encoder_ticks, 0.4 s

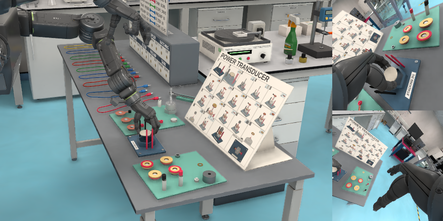R joints -2 123 27 107 111 -67 31, 463 -331 460, 0 0 -100, 100 0 0, 81, tips 13 -11 103, 20 89 104, 5 90 105, -8 34 56, -18 32 50. L joints 87 9 -116 85 47 -44 76, 547 -75 55, 1 -2 -100, -89 45 -1, 38, tips 13 -14 104, 20 -64 105, 5 -64 105, -9 -35 47, -18 -35 43. Torso joints 784. Base. Camera 359 -1416 753, 17 89 -41, 98 -18 2
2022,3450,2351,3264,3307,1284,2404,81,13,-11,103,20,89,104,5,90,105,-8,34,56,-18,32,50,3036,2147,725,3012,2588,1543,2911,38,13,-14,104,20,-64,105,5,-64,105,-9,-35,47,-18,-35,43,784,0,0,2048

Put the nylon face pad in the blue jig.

2022,3450,2351,3265,3307,1284,2404,81,13,-10,103,20,89,104,5,90,105,-8,34,56,-18,32,50,3007,2141,723,2991,2561,1552,2918,23,14,-25,102,19,-58,104,5,-58,104,-9,-35,47,-18,-35,43,784,0,0,2048
